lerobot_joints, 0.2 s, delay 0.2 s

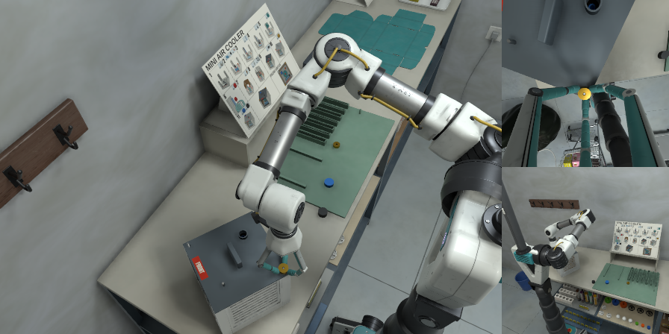R joints 107 10 -111 106 -78 69 41, 359 93 220, 0 0 -100, -65 -76 0, 21, tips 0 -19 198, 14 7 198, -13 8 198. Torso joints 492. Base. Camera 146 506 1217, 36 -52 -78, -87 -49 -7
{"j1.pos": 107.3, "j2.pos": 10.1, "j3.pos": -110.9, "j4.pos": 105.8, "j5.pos": -78.0, "j6.pos": 68.8, "j7.pos": 41.0, "grip.pos": 12, "thumb_x.pos": 0.0, "thumb_y.pos": -19.0, "thumb_z.pos": 198.2, "index_x.pos": 13.9, "index_y.pos": 6.8, "index_z.pos": 198.0, "middle_x.pos": -13.2, "middle_y.pos": 8.1, "middle_z.pos": 197.6, "t1.pos": 491.7, "forward.pos": 0.0, "left.pos": 0.0, "turn_left.pos": 0.0}

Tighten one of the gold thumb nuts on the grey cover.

{"j1.pos": 109.9, "j2.pos": 9.1, "j3.pos": -113.8, "j4.pos": 106.0, "j5.pos": -75.8, "j6.pos": 65.7, "j7.pos": 78.3, "grip.pos": 14, "thumb_x.pos": 0.0, "thumb_y.pos": 9.7, "thumb_z.pos": 186.9, "index_x.pos": -22.0, "index_y.pos": -9.1, "index_z.pos": 180.6, "middle_x.pos": 17.7, "middle_y.pos": -14.4, "middle_z.pos": 181.1, "t1.pos": 492.2, "forward.pos": 0.1, "left.pos": 0.1, "turn_left.pos": 0.0}
